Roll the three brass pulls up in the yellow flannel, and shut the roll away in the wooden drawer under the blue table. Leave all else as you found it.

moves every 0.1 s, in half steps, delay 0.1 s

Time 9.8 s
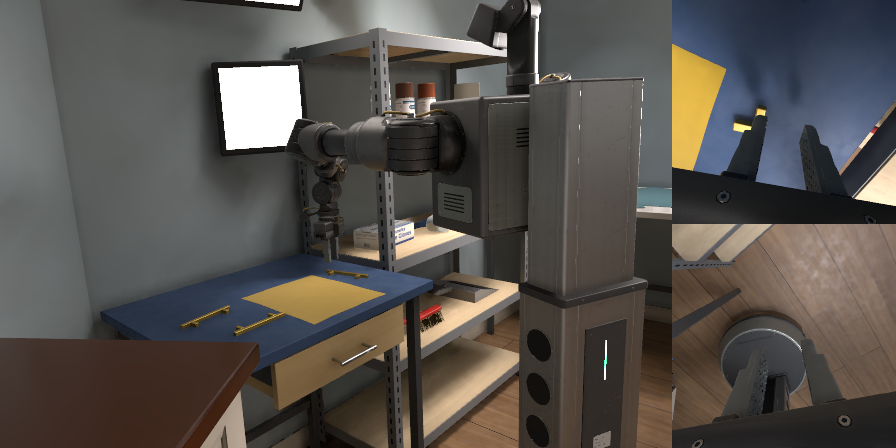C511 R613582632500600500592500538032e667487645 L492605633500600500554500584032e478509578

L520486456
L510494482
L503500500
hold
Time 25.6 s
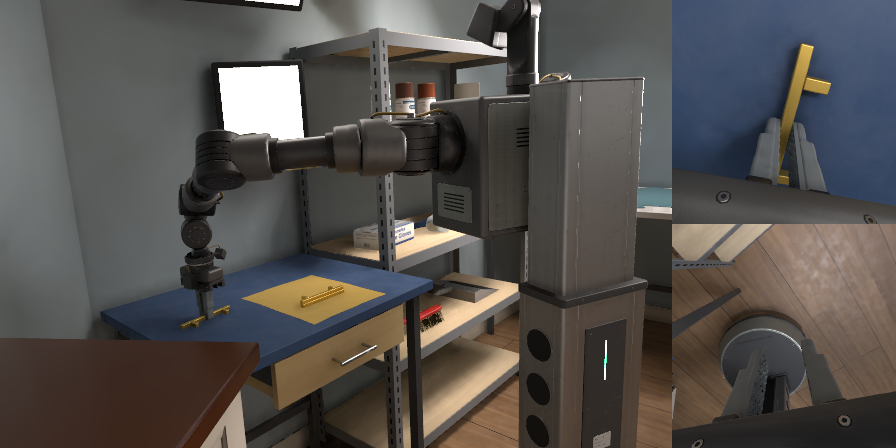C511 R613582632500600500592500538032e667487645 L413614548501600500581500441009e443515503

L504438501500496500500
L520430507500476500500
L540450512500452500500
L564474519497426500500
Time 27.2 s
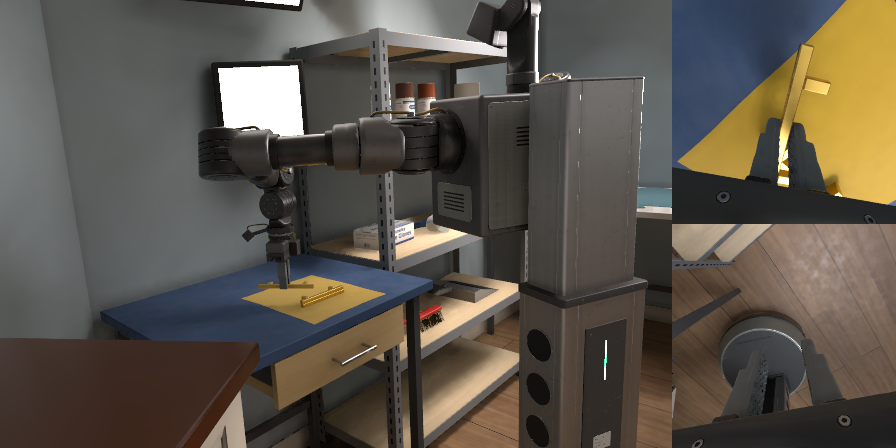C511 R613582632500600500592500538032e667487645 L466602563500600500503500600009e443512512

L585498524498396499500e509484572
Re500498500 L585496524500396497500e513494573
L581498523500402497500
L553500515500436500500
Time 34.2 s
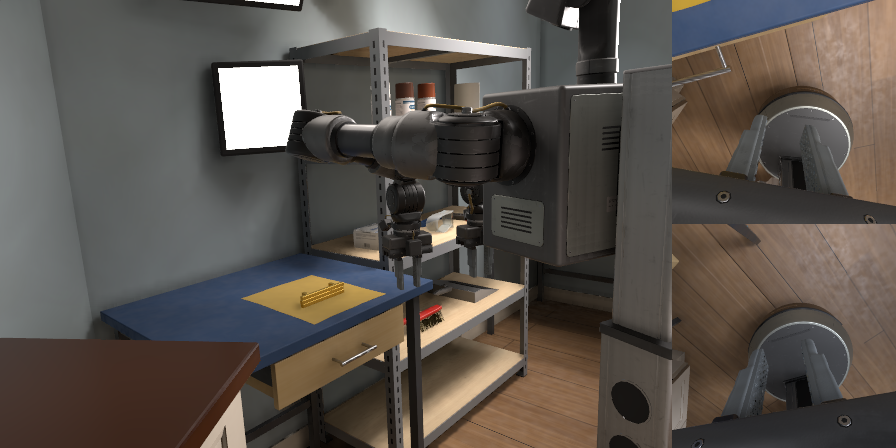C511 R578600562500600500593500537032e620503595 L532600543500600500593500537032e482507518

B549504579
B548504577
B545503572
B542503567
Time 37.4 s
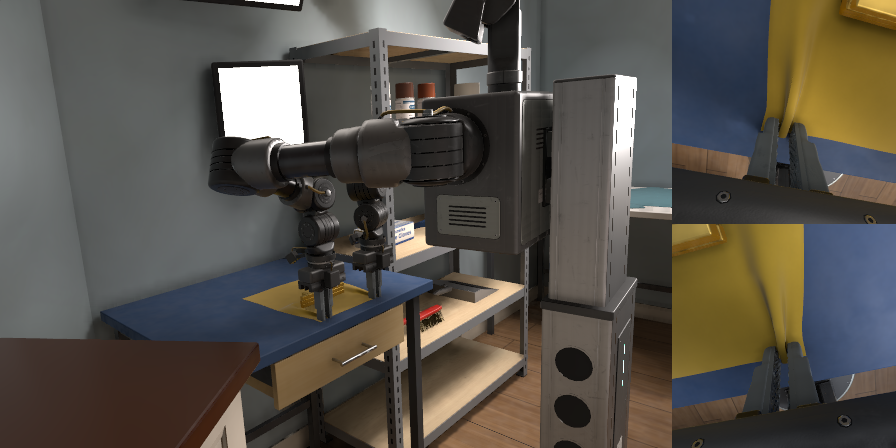C511 R519614568500600500571500571007e545515614 L487614536500600500571500571012e452518495

L501506502500500500494
L500506500500500500495
hold
hold
hold
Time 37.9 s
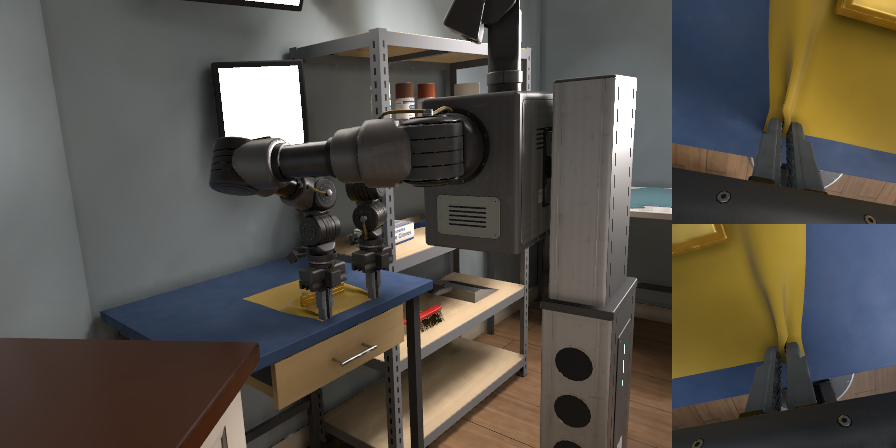C511 R519614568500600500571500571006e544515613 L488614536500600500571500571007e452518495

hold
R496486506 L493486505
R490468512 L486468509
R485454518 L482454515
R485452518 L483452517
R481452522497500499500 L479452523497500497500e501456502
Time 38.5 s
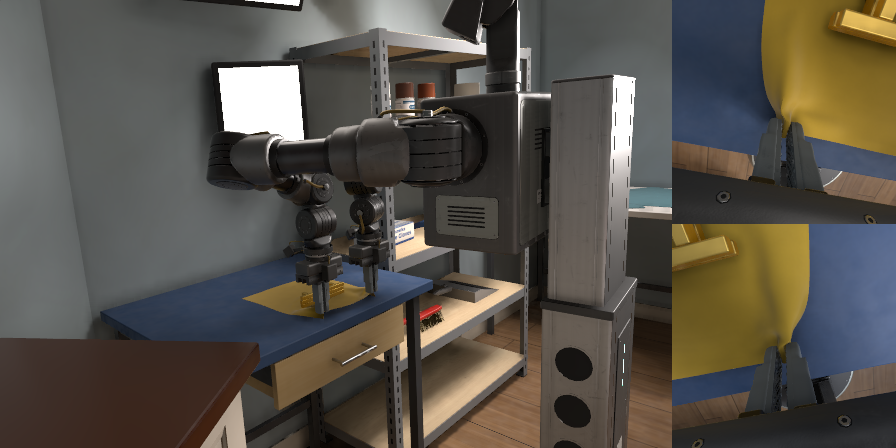C511 R517608570500600500571500571006e546509615 L485608538500600500571500571007e452512495

R473454529494500496500 L470454528493500494500e509444512
R465458537491500493500 L464458535491500493500e513440519
R460466543490500491500e508472504 L460466541490500491500e515460524
R458478543489500489500 L459476545489500489500e517482530
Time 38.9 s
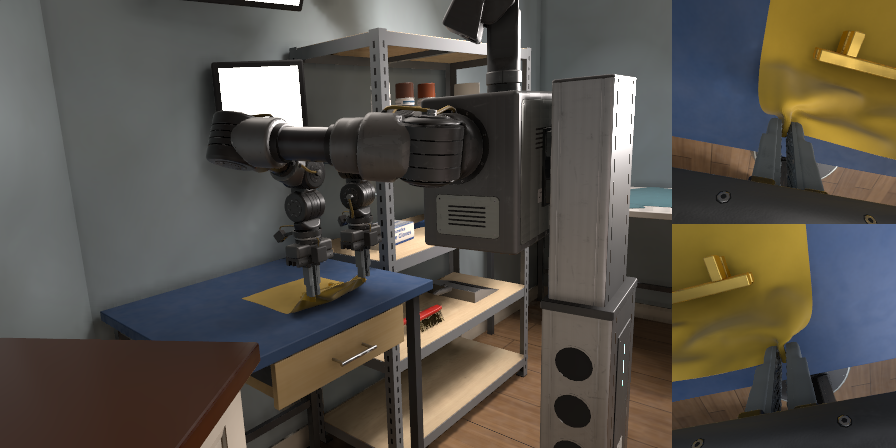C511 R512600575503600497571500571006e548504617 L480600542503600497571500571007e453504496

R457486544487500488500 L455486545489500487500e524492540
R454500543486500486500 L455500545487500488500
R457510544486500486500 L455510545486500486500
R462524540487500488500 L463524539486500486500
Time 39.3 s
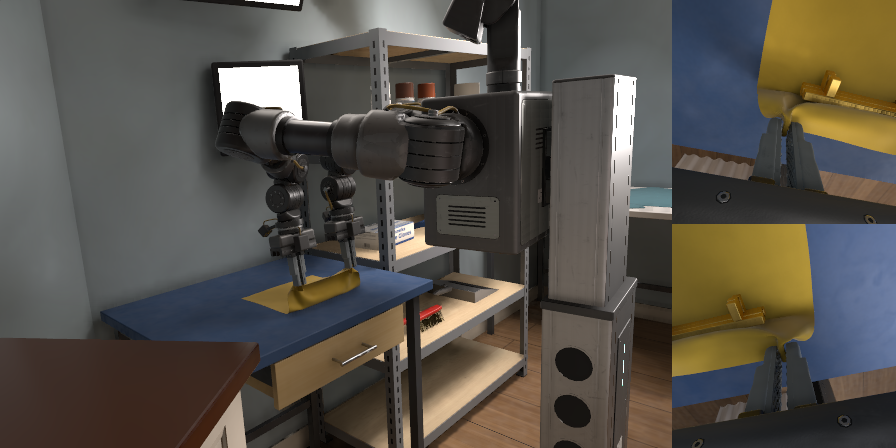C511 R504597583511599489571500571006e547502615 L472597551511599489571500571007e457502504

R470530533489500489500 L470530533488500490500
R480534520490500491500 L478534521490500491500
R486532514493500492500 L486534514491500493500
R491534510493500492500 L490534508492500495500
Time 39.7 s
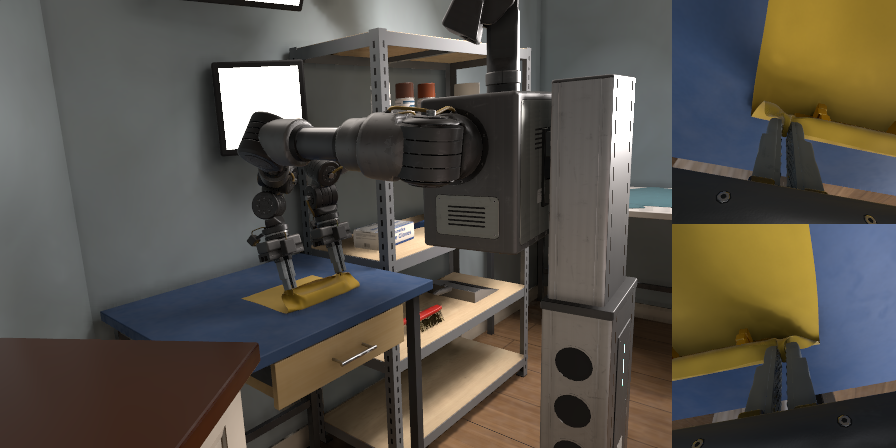C511 R497603590520596480571500571006e540510606 L465603558521596480571499571007e468510519

R492534507493500492503 L493532509493500494503
R498522507 L493522503
R502510506499500498511 L493510498497500499511
R506500504 L495502493
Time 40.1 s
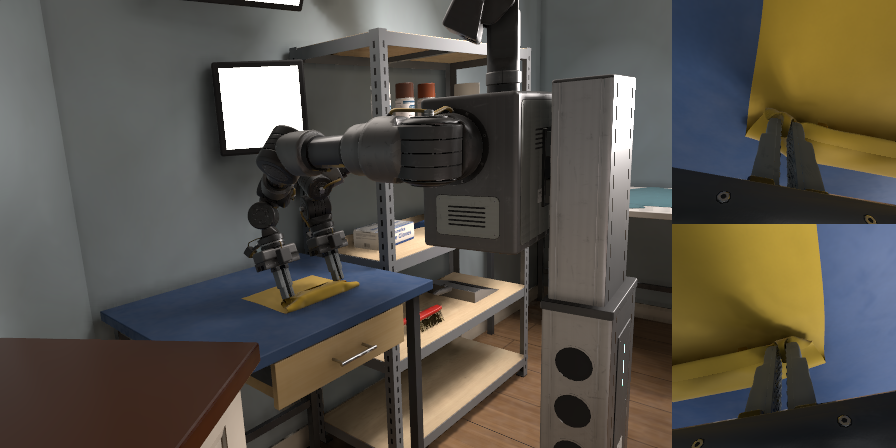C511 R496608592524594476571500571006e537515601 L464608559524594476571499571010e473515524

R508500504 L496498495
hold
L497500499
hold
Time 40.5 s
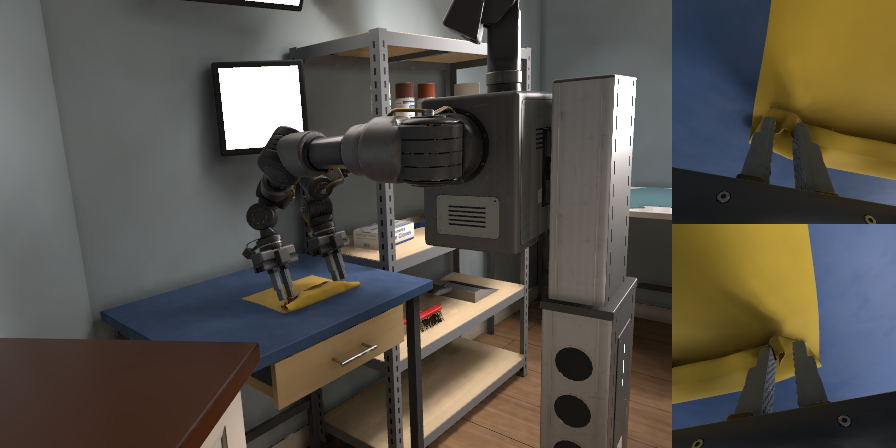C511 R497608593524594476571500571017e537515602 L463608558524594475571500571018e473516524

hold
hold
hold
hold
R497466503 L497466503
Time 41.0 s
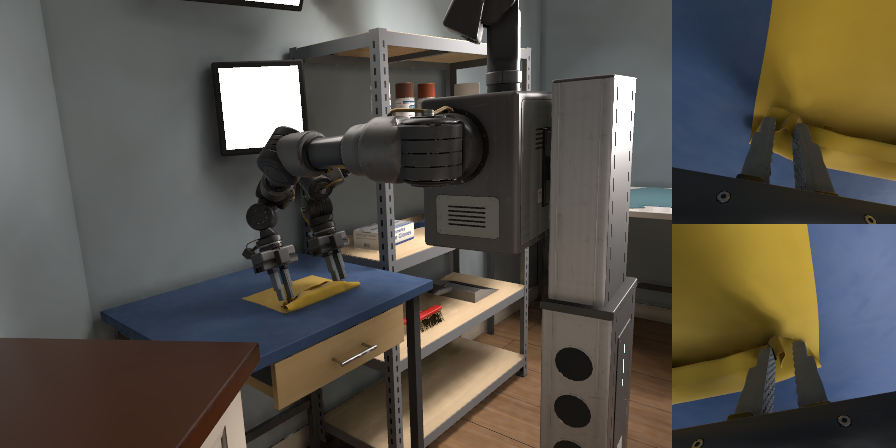C511 R497608593524594476571500571017e537515602 L463608558524594475571500571018e473516524

R489438511503500503505 L489438511503500503505
R468446533514500516500 L465446532516500515500
R447480554528500528510 L445480553529500527510
R427504574537500535500 L424504571537500535500
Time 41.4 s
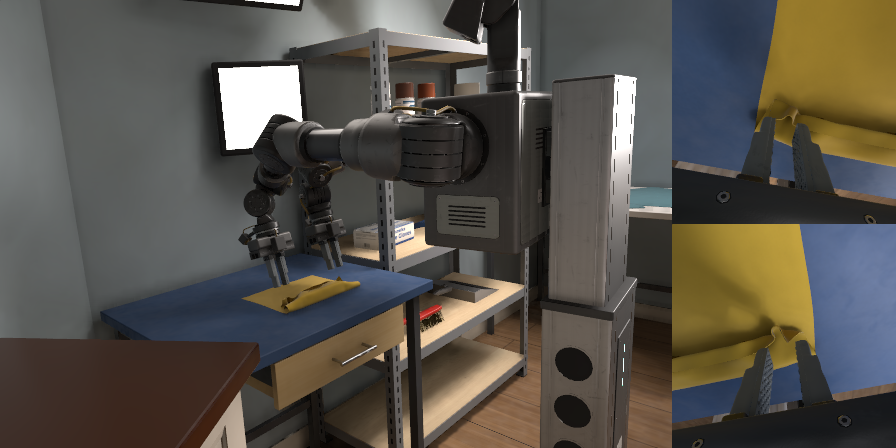C511 R493600597518597482571500571027e538508604 L458600562518597482571500571024e472509523

R417510582540500538504 L417512580540500538504
R416512585540500538500 L415514581540500538500
R424510577537500537500 L422510576537500537500
R451506550525500527500 L448506549526500524500
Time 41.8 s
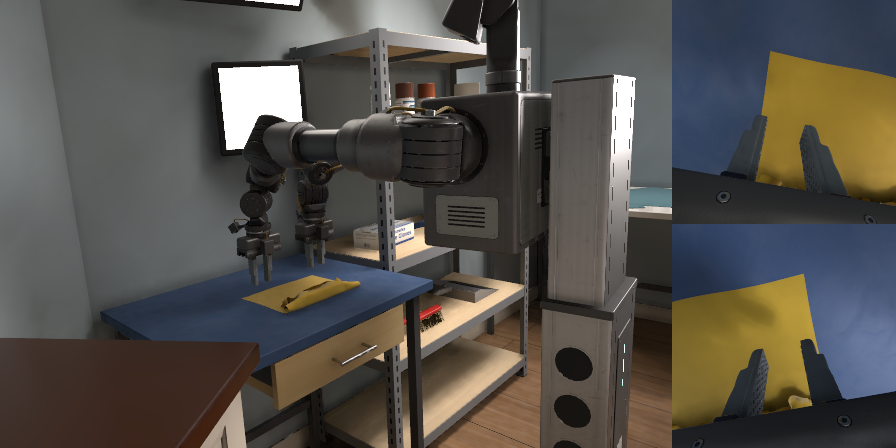C511 R476602614491599510571499571031e539508606 L441602579490599509571500571032e467510518

R476504522 L477502524
R495502504
L500500500
hold
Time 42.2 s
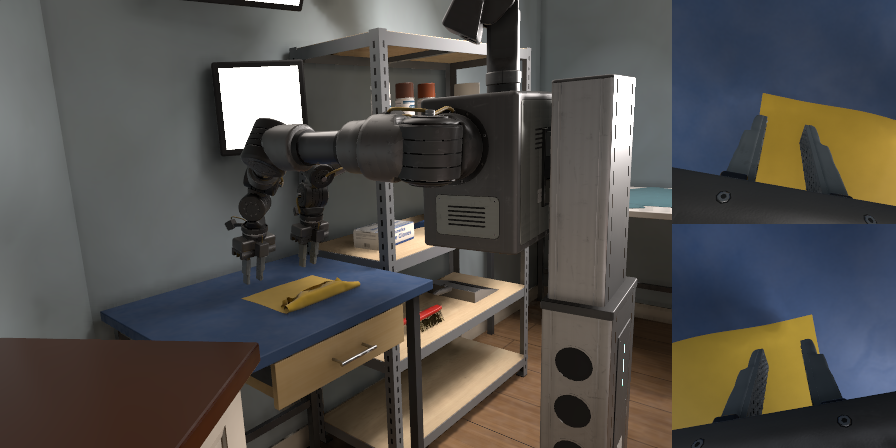C511 R473602617485598515571500571031e540509606 L438602582486598515571500571032e466510517

R496512506 L496514506
R488536519 L487536518
R486552525 L486552525
R485550523e489560476 L487548522
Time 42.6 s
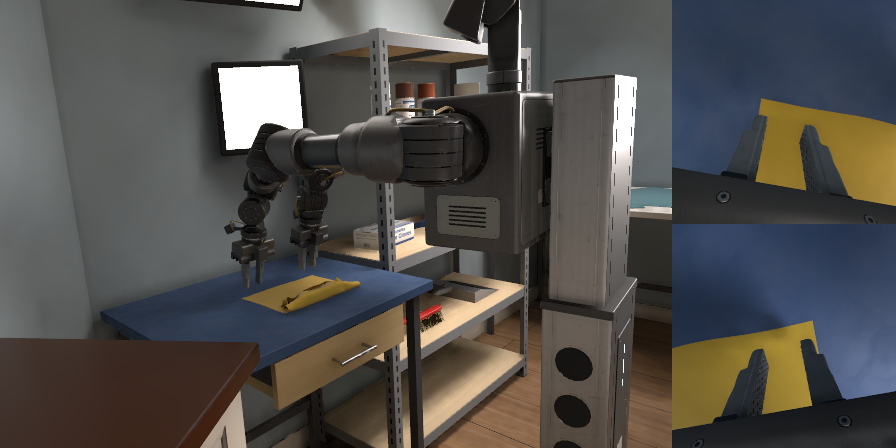C511 R472606619485598515571500571031e539512605 L436607583486598515571500571032e468514519

R490536514e496550482 L492536514501500502500
R498524505 L498524505
R501514502 L500516500
hold
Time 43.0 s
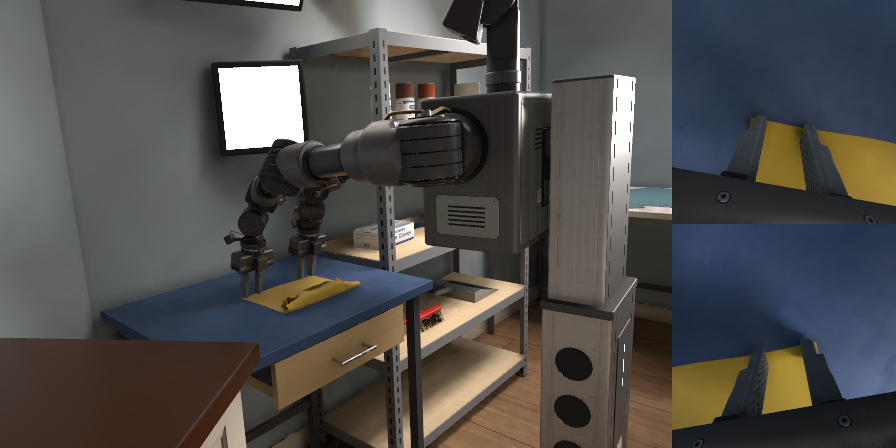C511 R470613621485598515571500571031e537521601 L435613586485598515571500571032e473522524

R499506498500500500490 L501506502500500500490
R496506495 L503506503
R493506494500500500490 L507506506500500500490
R493506494500500500490 L507506506500500500490
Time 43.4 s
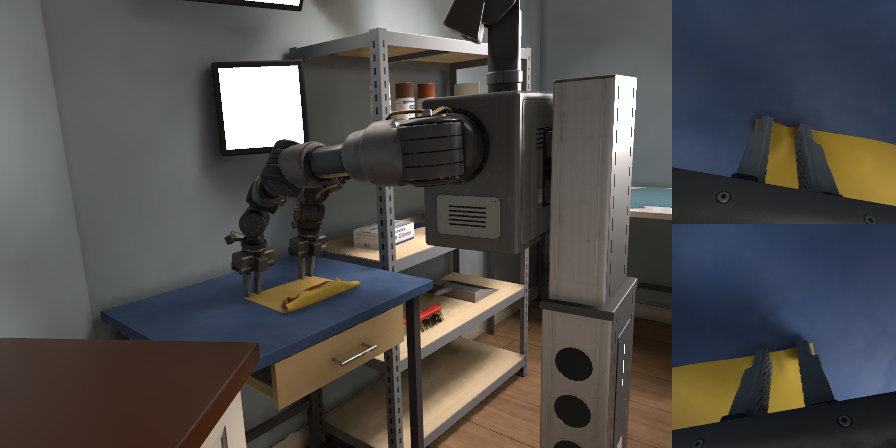C511 R470613621485598515571500571022e537522600 L435613586485598515571500571022e474523525

R493506492500500500490 L507506508499500498490
R493506492499500498490 L507506508499500498490
R493506494499500498494 L507506506
R496506495500500500494
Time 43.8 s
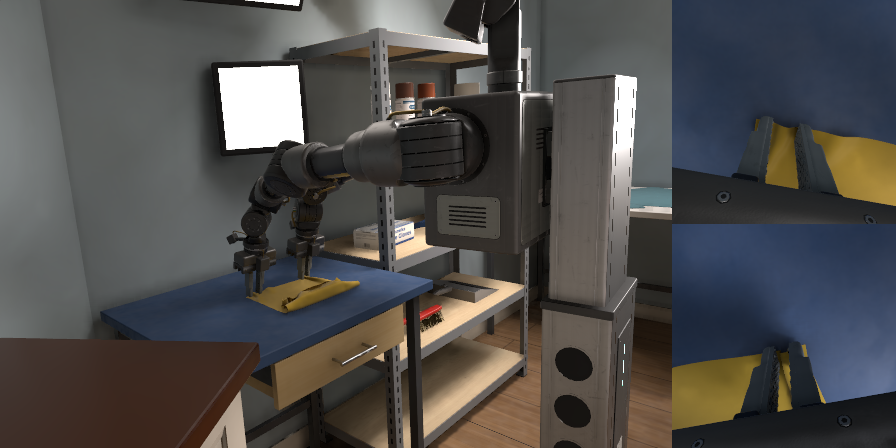C511 R469613620485598515571500571007e536523598 L436613587485598515571500571022e475523526

hold
L500506500500500500493
L501506502500500500494
hold
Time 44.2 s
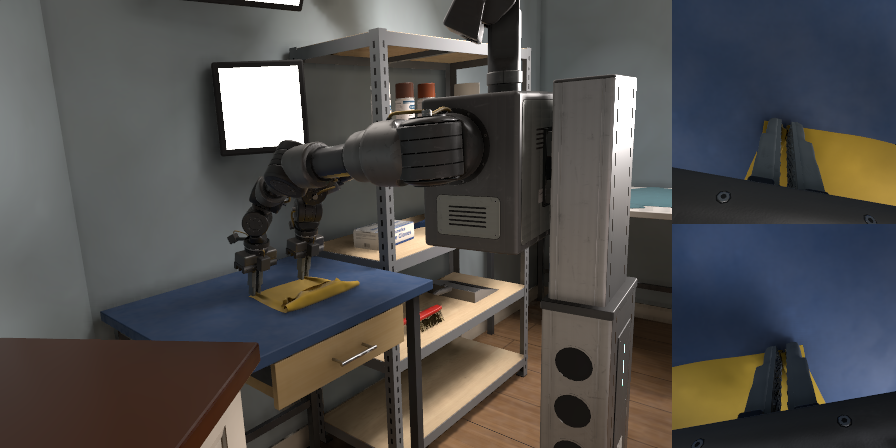C511 R468613619485598516571500571007e535523598 L437613588485598515571500571007e475523526

L500506500
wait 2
R508488493 L507488491
R517470487 L513470482e460466468
R520452484 L516452479
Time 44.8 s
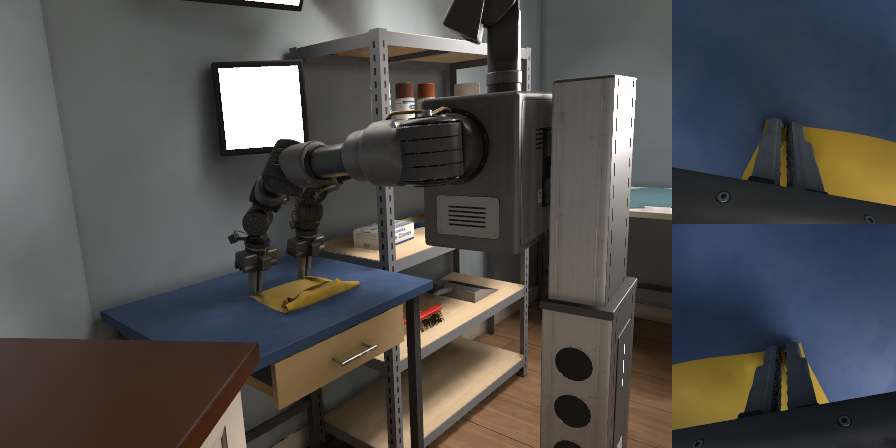C511 R469612618485598515571500571007e536522599 L437612587485598515571500571007e474522525

R523450481 L519448478
R524450478 L521450475
R526454479 L523456475
R529458474 L526458471
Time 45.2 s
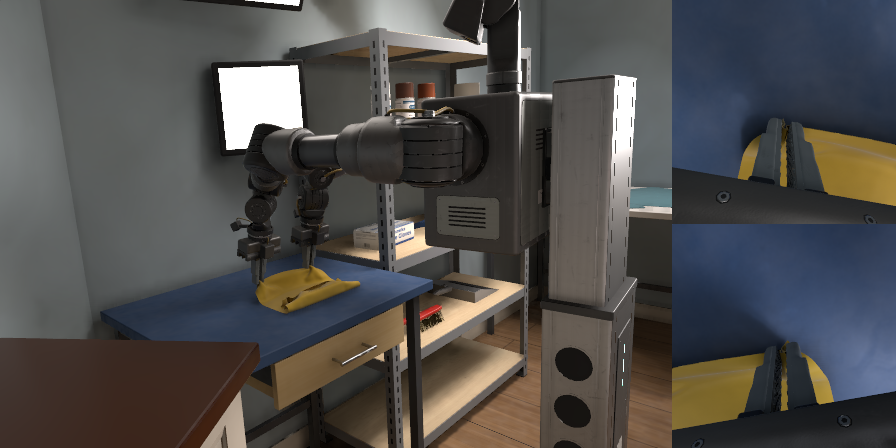C511 R474602614485598516571500571007e541510608 L442602582485598515571500571007e465511515

R533460468 L530458465500500500500
R539462462501500502500 L538462458
R545464455 L545464453503500501500
R548466452501500502500 L546466451
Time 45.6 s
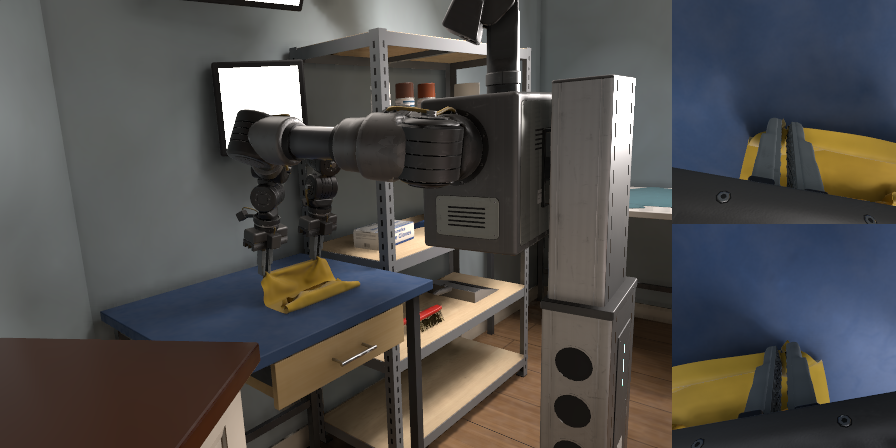C511 R480595608484597516571500571007e545505613 L447595575484598515571500571007e460506509

R548468452503500501500 L546468451501500502500
R548476452 L546476451501500502500
R546484453503500501500 L548484452
R548498452503500501500 L548498450503500501500e488488473
